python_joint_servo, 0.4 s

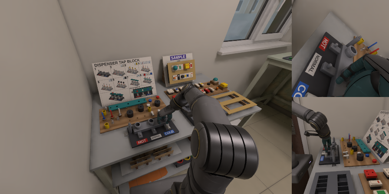R joints 14 2 -8 109 36 81 -114, 381 -26 63, 0 -1 -100, 14 99 -1, 16, tips 13 19 105, 13 59 106, 5 37 62. Torso joints 413. Camera 24 142 538, 77 -15 -62, -20 -98 0
arm.servo_j([0.247, 0.040, -0.148, 1.907, 0.628, 1.418, -1.995])
arm.gripper.move(0.016)
arm.move_thumb(0.013, 0.019, 0.105)
arm.move_index(0.013, 0.059, 0.106)
arm.move_middle(0.005, 0.037, 0.062)
torso.move(0.413)

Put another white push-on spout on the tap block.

arm.servo_j([0.240, 0.202, -0.136, 1.606, 0.647, 1.538, -1.922])
arm.move_thumb(0.013, 0.020, 0.105)
